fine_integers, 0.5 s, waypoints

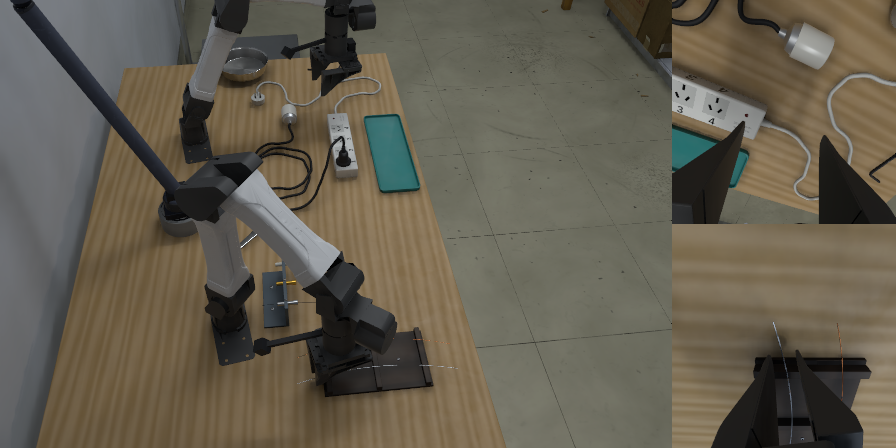R 195 -481 27, 2 0 -100, -5 100 0, 24. L 398 296 110, -3 -1 -100, -5 100 -1, 75. Camera 75 -1045 1028, 18 67 -72, 96 -27 0
19459,-48076,2710,-812,31193,54,2400,39787,29586,11020,797,-31116,205,7500

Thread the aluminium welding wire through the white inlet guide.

19514,-48003,2162,-785,31178,28,1968,39788,29584,11020,797,-31117,205,7500
